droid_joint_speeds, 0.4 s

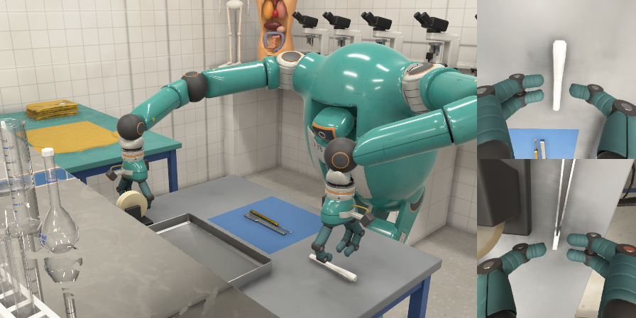R joints 93 52 -77 58 -89 77 -73, 634 -284 19, 0 1 -100, 15 -99 -1, 26, tips 0 -22 129, 12 21 131, -12 21 130. L joints 94 79 -87 114 -93 69 55, 449 272 36, -1 0 -100, 100 -4 -1, 32, tips 0 25 129, 12 -24 130, -12 -24 131. Torso joints 417. Base. Camera 1178 817 556, -61 -73 -31, -77 64 -1

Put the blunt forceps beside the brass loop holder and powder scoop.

[0.00, 0.00, 0.00, 0.00, 0.00, 0.00, 0.00, 0.80, 0.000, 0.000, 0.000, 0.000, 0.000, 0.000, 0.000, 0.000, 0.000, -0.06, -0.03, -0.02, -0.04, -0.06, -0.06, 0.00, 0.75, 0.000, 0.000, 0.000, 0.000, 0.000, 0.000, 0.000, 0.000, 0.000, 0.000, 0.000, 0.000, 0.000]
